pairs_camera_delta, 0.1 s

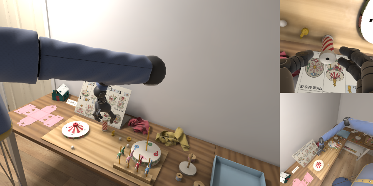R -238 185 1323, 0 74 68, -94 -22 24, 62, tips 0 -43 176, 15 41 178, -15 41 178. Base. Camera 1645, 10 -89 -45

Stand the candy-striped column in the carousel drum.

position x=-1 y=+8 z=+3 rotation rx=+0.2 ry=+0.0 rz=+0.0 grip=-1 thumb thumb_x=+0 thumb_y=+0 thumb_z=+0 index index_x=+0 index_y=+0 index_z=+0 middle middle_x=+0 middle_y=+0 middle_z=+0 | base forward=+0 left=+0 turn_left=+0.0
